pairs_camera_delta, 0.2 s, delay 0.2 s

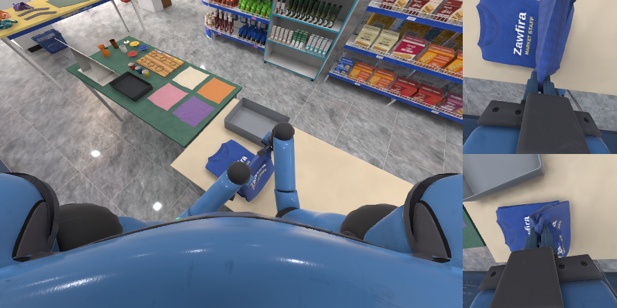R 186 -27 788, -3 24 97, 78 61 -13, 12. L 56 110 715, 14 22 97, 79 56 -24, 13. Base. Head 0 62. Camera 945, 0 -47 -88

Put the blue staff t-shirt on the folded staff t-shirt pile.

R: position x=-4 y=-2 z=+2 rotation rx=-0.1 ry=+0.2 rz=-0.1 grip=-5 | L: position x=-4 y=-2 z=+2 rotation rx=-0.2 ry=+0.3 rz=-0.1 grip=-5 | base forward=+1 left=+1 turn_left=+0.1
